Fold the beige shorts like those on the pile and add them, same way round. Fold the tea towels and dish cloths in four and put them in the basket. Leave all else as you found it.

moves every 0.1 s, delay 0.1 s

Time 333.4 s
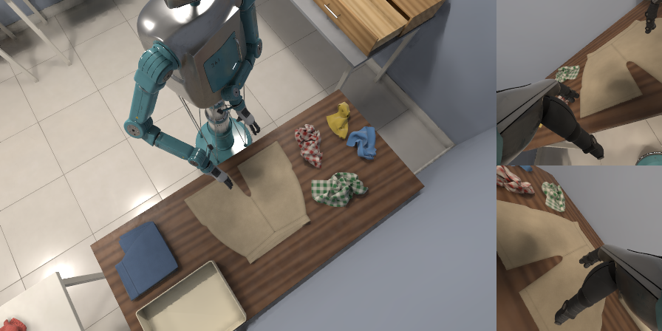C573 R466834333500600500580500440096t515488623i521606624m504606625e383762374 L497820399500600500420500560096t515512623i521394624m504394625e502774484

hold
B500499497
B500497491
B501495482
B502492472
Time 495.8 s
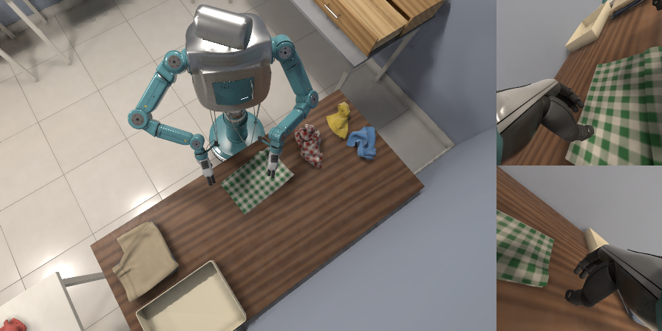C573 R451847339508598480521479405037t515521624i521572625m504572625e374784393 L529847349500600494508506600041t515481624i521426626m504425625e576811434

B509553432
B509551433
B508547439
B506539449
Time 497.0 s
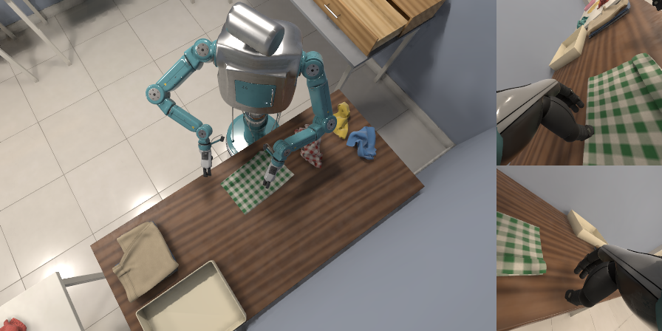C573 R448847349502598479492479403037t515521624i521572625m504572625e391784425 L525847336498600495536506593041t515481624i521426626m504425625e596811401

hold
R513500502501504500500t500498501i500503500m500503500 L500500496500504500500t500502500i500498500m500498500
R527501505503508500500t500495501i500505500m500505500 L500501491500507500500t500503500i500497500m500497500
R540502507504511499500t500496500 L501502486501511499500
R545503508504514499500e539521472 L501503485501513499500
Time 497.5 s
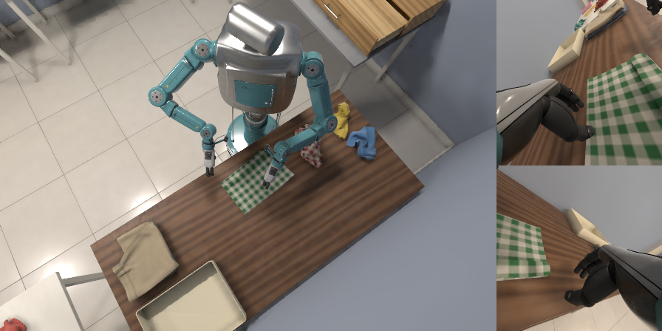C573 R453847350501598481487481403041t515519625i521575626m504575625e395787421 L525847334498600495541506591043t515482624i521424626m504424625e596810400

R547504508505515499500e545521471 L501504485501514500500
R545505507505515500500e549520475 L501506487501514500500
R542508506505515500500e550520480 L501508489501514500500
R540509506505516499500e550518485 L500508491501514500500
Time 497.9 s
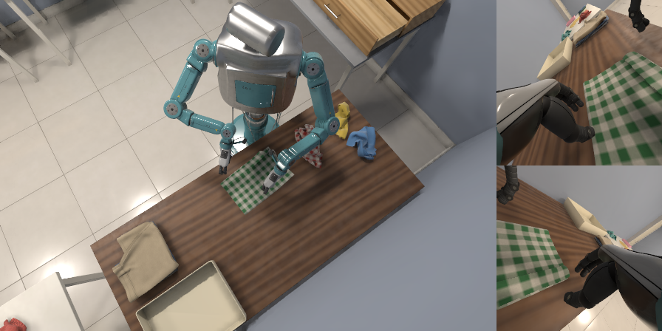C573 R472849354499599488467488407046t515517624i521577626m504577625e413796410 L526849328498600497558503581046t515484624i521423626m504422625e597806395

R538510506505515499500e549515489 L500510493501514500500
R535512505505515499500e548512493 L500511495500514500500
R532517505504513499500e544512497 L500516498500512500500
R529522505503510499500e540511501 L500522500500509499500
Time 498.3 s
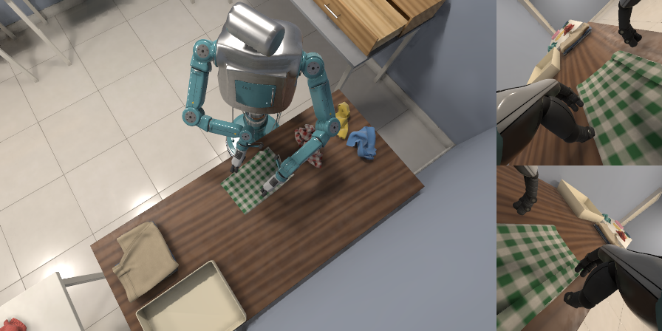C573 R488853356498600495446495416046t515516624i521577626m504577625e434802406 L526853325498600498574502567046t515484624i521423626m504422625e596803392

R523522503501507499500e531509503 L500523500500506500500
R515520502500505499500 L500520500500504500500
R507512501 L500512500
L500504500
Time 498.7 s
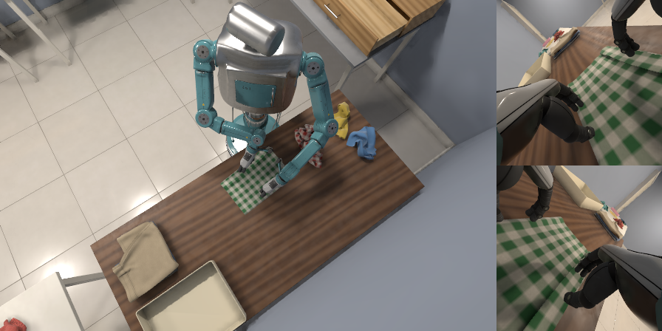C573 R498861358499600498437498423046t515516624i521577626m504577625e447806407 L526861325498600499580502560046t515484624i521423626m504422625e594804392

R500500500500500500500
hold
L500500500
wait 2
L499500501
hold
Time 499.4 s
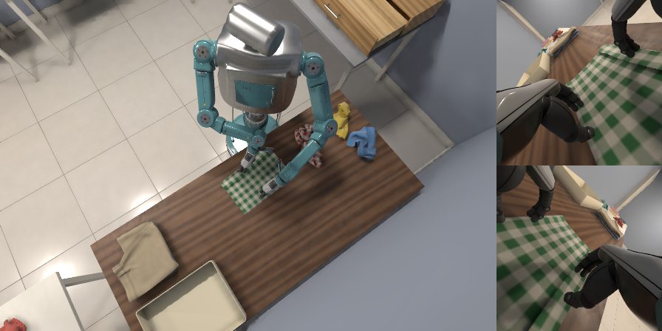C573 R499863358499600498436498423046t515516624i521577626m504577625e448807407 L526863325499600499581502559046t515484624i521423626m504422625e594804392

hold
hold
R500505499 L500505500
R500510499 L500509500
R501512499 L500511500
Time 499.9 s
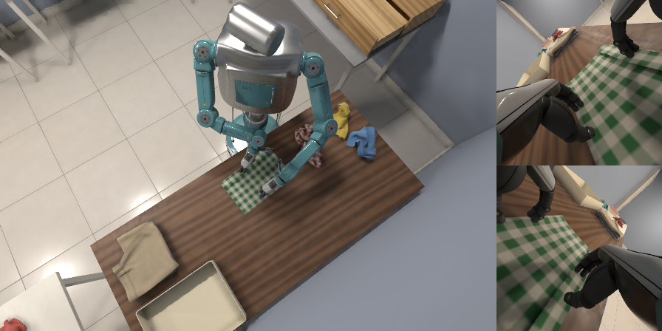C573 R499863358499600498436498423046t515516624i521577626m504577625e449807407 L526863325499600499581502559046t515484624i521423626m504422625e593805392

R501510499 L500510499
R501506500 L501507500
R500502500
L500500500
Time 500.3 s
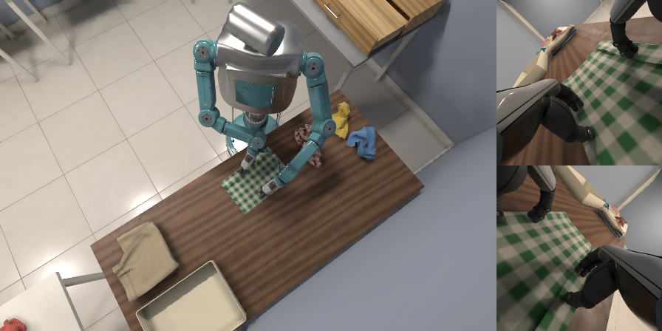C573 R499868357499600499436498423046t515516624i521577626m504577625e450808408 L526868325499600499581502559046t515484624i521423626m504422625e592806392

hold
R500500500
hold
R500501500 L500501500
R500502500 L500502500
R500503500 L500502500
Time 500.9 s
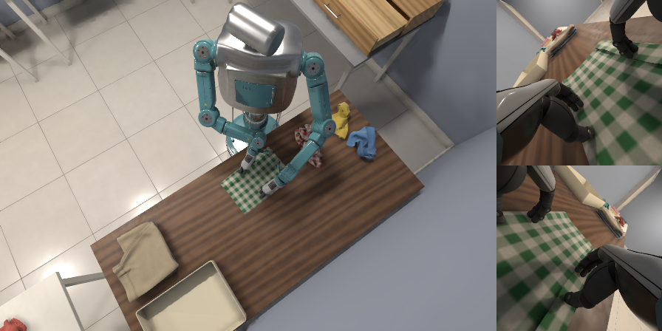C573 R499868357499600498436498423046t515516624i521577626m504577625e450808408 L526868325499600499581502559046t515484624i521423626m504422625e592806392

R500504500 L500502500
R500504500 L500503500
L500504500
hold
Lt500499500
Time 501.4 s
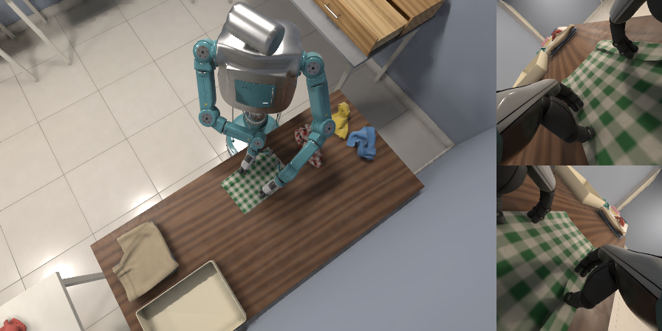C573 R499868357499600498436498423046t515516624i521577625m504577625e450808408 L526868325499600498581502559046t515484624i521423626m504423625e591806392

Rt501500501
Rm501500500
hold
Rt501505500i500495500m500495500 Lt500495500i500505500m500505500
hold
Rt501505500i500495500m500495500 Li500505500m500505500
R499503500t501505500i500494500m500495500 Lt500495500i500506500m500505500
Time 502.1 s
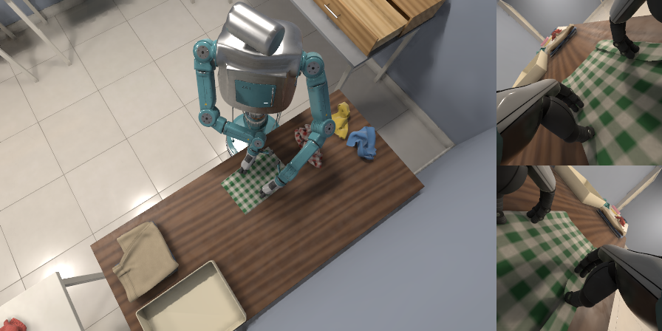C573 R499868357499600499436499423042t514518625i521574626m504574625e450808408 L526868325499600499581502559042t515483624i521426626m504426625e591806392

Rt501505500m500495500 Li500506500m500505500
Rt501506500i500494500m500495500 L500503500i500506500m500505500
Ri500494500m500495500 Lt500495500i500506500m500505500
Rt500506500i500494500m500495500 Lt500495500i500506500m500505500
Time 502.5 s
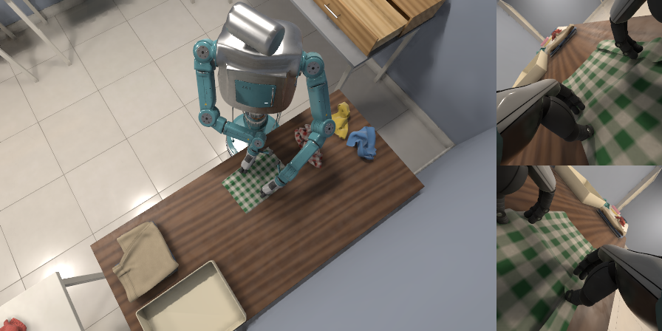C573 R499868358499600499436499423033t515520625i521569626m504569625e450808408 L526868325499600499581502559034t515481624i521432626m504431625e591806392

Rt500506500i500494500m500495500 L500504500t500495500i500506500m500505500
Rt500507500i500493500m500495500 Lt500495500i500507500m500505500
R499504500t500507500i500493500m500495500 Lt500495500i500507500m500505500
Rt500507499i500493499m500495499 Lt500494500i500507499m500505500
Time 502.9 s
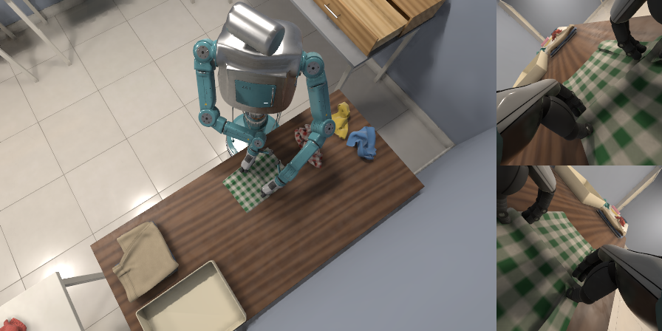C573 R499868357499600498436498423022t515525625i521562626m504563625e450808408 L526868325499600498581502559025t515477624i521438626m504437625e591806392

Rt500508499i500492499m500495500 L501504501t500494500i500508499m500506500
Rt500507499i500493499m500495500 Lt500494500i500508499m500506500
R499503500i500494500m500495501 Lt500494500m500506500
Rt501506500i499493499m500495500 Lt500493500i500506499m500506500
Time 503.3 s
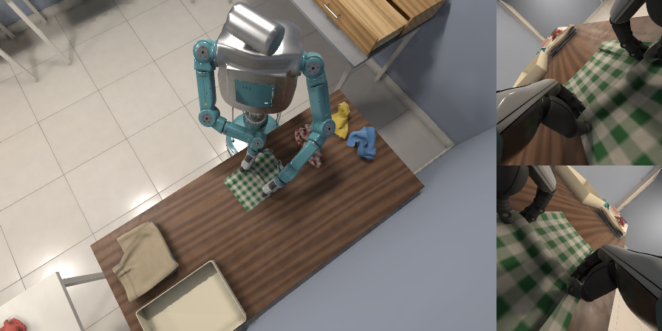C573 R499868357499600498436498423010t515531625i522555626m504557625e450808408 L526868325499600498581502559013t515472625i521446626m504444626e591806392

Rt501506500i499493499m500494500 Lt500493500i500506499m500506500
R500504501t501507500i499493498m500493499 L501504500t501497499m500506499
Rt501502499i500496499m500493499 L501504500t501490498m500503499
Rt501510497i499493497m500497498 Lt502479494i498510496m501507497
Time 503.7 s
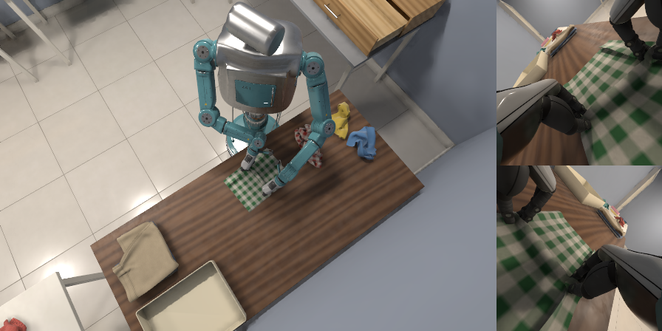C573 R499868357499600498436498423004t514533626i521552626m504552626e450808408 L526868325499600498581502559005t515470626i521451625m504449626e591806392

R500504501t502521493i498486494m501494496 Lt503470489i498515493m501509495
Rt503530489i497481492m501491495 Lt503468488i498516492m501510495
Rt504532487i498480491m501491495 L502504500i499516492
Lm501509495
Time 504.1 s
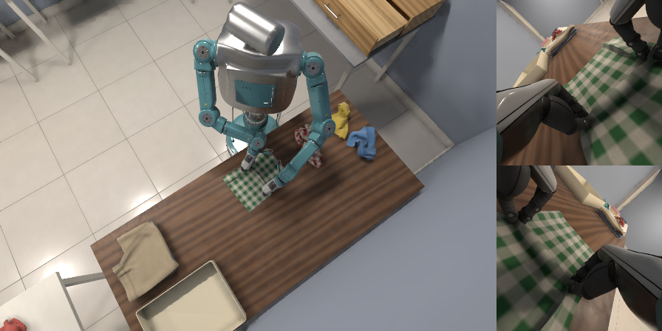C573 R499868357499600498436498423002t514533625i520549625m504550625e450808408 L525868325498600498581502559001t514468625i520453625m504451626e591806392

Ri497481491 L501504500i498517492
hold
hold
L501504500t503469488m500510495
L501503500
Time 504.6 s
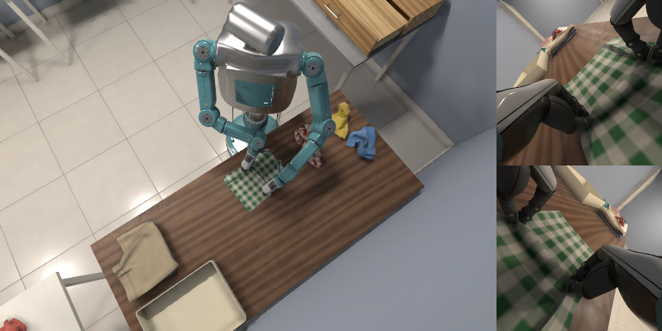C573 R499868357499600498436498423001t514534625i521550625m505550625e450808408 L526868325498600498580502559000t515467625i521453624m505451625e592806392

hold
L501504500
Lt503469487
hold
hold
L501504500
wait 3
L501503500
hold
hold
R499496501 L501496500
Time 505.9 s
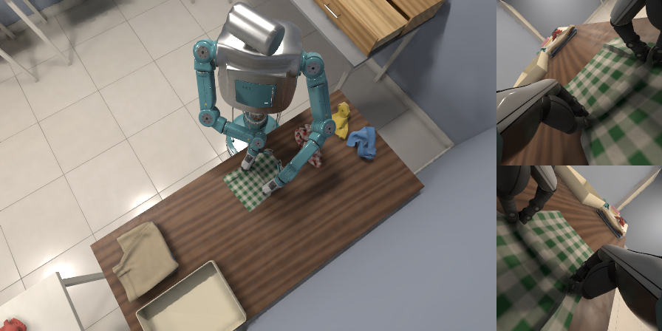C573 R499868357499600498436498423001t514534625i521550625m505550625e450808408 L526867325498600499580502559000t515467625i521454624m507452625e592806392

R499488501 L502488500
R499478500 L502479499
R499471500 L501472499
R499469501 L501470500
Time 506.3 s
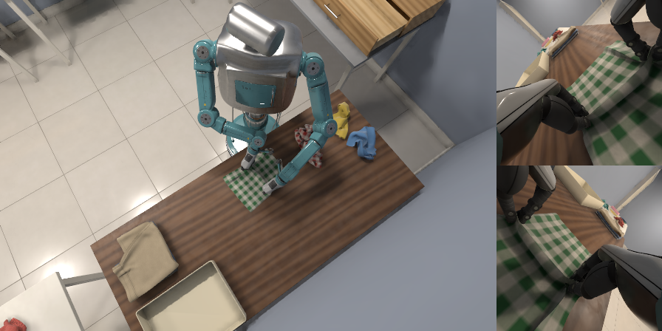C573 R499863358499600498436498423001t514534625i521550625m505550625e449807407 L526863325499600499580502559000t515467625i521454624m507453625e594804392

R499469500500499501500 L501470499500500501500
R499469500498497503500e495488490 L501469499499499503500
R499469500496495504500e495487489 L502468499497497504500
R499469500495495504500e495488490 L502469499496497504500
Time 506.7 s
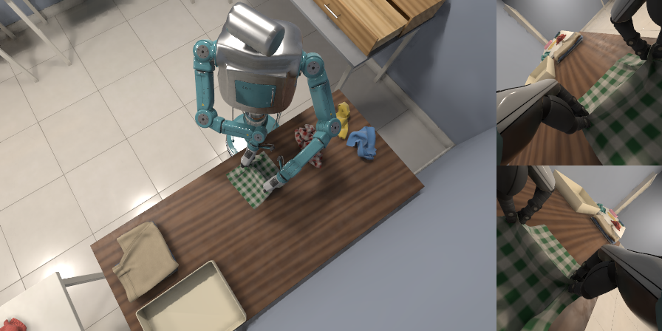C573 R498850357498600497437496422001t514534625i521550625m505550625e447803404 L526850325496600498580504560000t515467625i521454624m507453625e598801391

R499471499496495504500 L502470499496497504500
R499476498497496503500 L502475499497497504500
R499482499498497503500e496482488 L502482499498498503500
R499491500499498502500e496483489 L501491499
